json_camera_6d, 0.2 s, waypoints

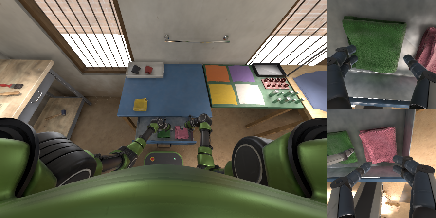R 194 174 940, -9 45 89, 100 5 8, 46, tips 0 -32 146, 12 31 146, -12 31 146. L 18 207 1031, -1 45 89, 100 2 1, 97, tips 0 56 145, 12 -59 146, -12 -58 146. Base. Head 0 63. Camera 1705, 0 -45 -89
{"right": {"position": [0.194, 0.174, 0.940], "rotation": [0.013, -0.892, 0.451, 0.996, 0.053, 0.076], "gripper": 0.046, "thumb": [0.000, -0.032, 0.146], "index": [0.012, 0.031, 0.146], "middle": [-0.012, 0.031, 0.146]}, "left": {"position": [0.018, 0.207, 1.031], "rotation": [0.012, -0.891, 0.454, 1.000, 0.017, 0.007], "gripper": 0.097, "thumb": [0.000, 0.056, 0.145], "index": [0.012, -0.059, 0.146], "middle": [-0.012, -0.058, 0.146]}, "base": [0.000, 0.000, 0.000], "head": [0.001, 1.101]}

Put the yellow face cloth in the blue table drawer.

{"right": {"position": [0.194, 0.175, 0.940], "rotation": [0.013, -0.892, 0.451, 0.994, 0.059, 0.089], "gripper": 0.046, "thumb": [0.000, -0.032, 0.146], "index": [0.012, 0.031, 0.147], "middle": [-0.012, 0.031, 0.147]}, "left": {"position": [0.019, 0.200, 1.017], "rotation": [0.010, -0.891, 0.454, 1.000, 0.019, 0.015], "gripper": 0.098, "thumb": [0.000, 0.057, 0.145], "index": [0.012, -0.057, 0.146], "middle": [-0.012, -0.058, 0.147]}, "base": [-0.001, 0.001, 0.000], "head": [0.003, 1.100]}
